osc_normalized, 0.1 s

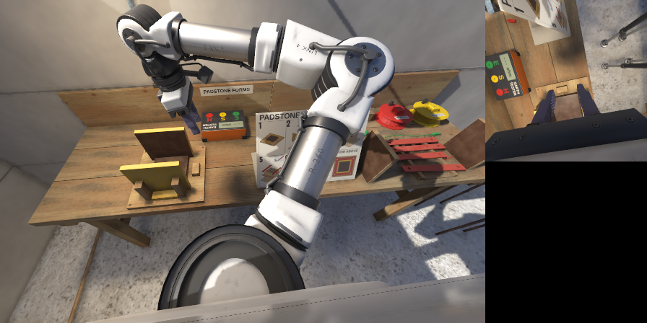R 638 79 317, 0 -21 -98, -100 1 0, 41. Base. Camera 244 -8 648, 60 -7 -80, -11 -99 0

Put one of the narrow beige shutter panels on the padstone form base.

[0.000, 0.000, 0.000, 0.000, 0.000, 0.000, 0.26, 0.022, -0.115, -0.001]
